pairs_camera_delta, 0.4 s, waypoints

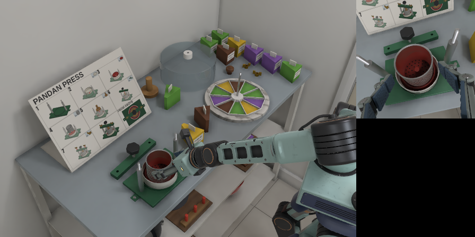R -35 154 1270, -51 21 83, 66 -53 54, 100. Base. Camera 1941, 0 -72 -69

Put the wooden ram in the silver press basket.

position x=+34 y=-16 z=-29 rotation rx=+0.3 ry=-1.4 rz=-0.4 | base forward=+0 left=+0 turn_left=+0.0
